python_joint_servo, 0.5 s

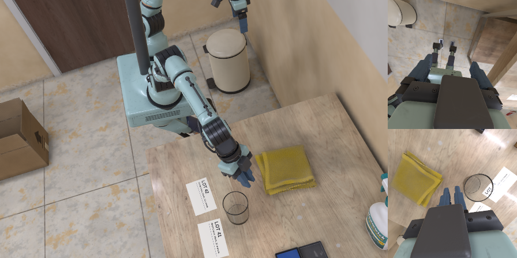R joints 87 13 13 68 11 61 -31, 108 -725 129, 22 -26 -94, -76 -65 0, 14. L joints -51 23 -6 86 -18 81 48, 292 -58 167, 0 0 -100, 0 -100 0, 94. Torso joints 278. Camera 19 -1342 1267, -2 61 -79, 95 -23 -19
right.servo_j([1.524, 0.220, 0.222, 1.185, 0.194, 1.061, -0.543])
right.gripper.move(0.014)
left.servo_j([-0.891, 0.393, -0.100, 1.497, -0.317, 1.408, 0.846])
left.gripper.move(0.094)
torso.move(0.278)

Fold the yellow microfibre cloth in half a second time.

right.servo_j([1.369, 0.264, 0.317, 1.340, -0.019, 0.832, -0.271])
left.servo_j([-0.891, 0.393, -0.100, 1.496, -0.317, 1.409, 0.845])
